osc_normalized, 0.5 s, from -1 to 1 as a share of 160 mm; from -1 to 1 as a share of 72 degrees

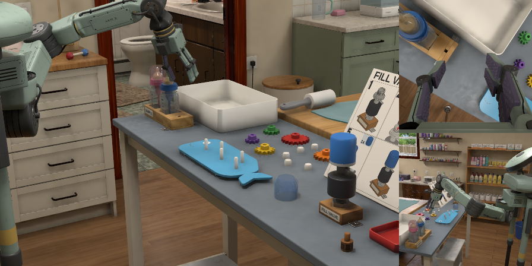R 779 -26 184, 39 -1 -92, 32 -94 14, 65. Base. Camera -526 -1540 642, 64 71 -31, 73 -68 -3

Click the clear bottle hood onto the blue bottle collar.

[-0.203, -0.541, -0.093, 0.012, -0.223, -0.156, -0.09, 0.000, 0.000, 0.000]
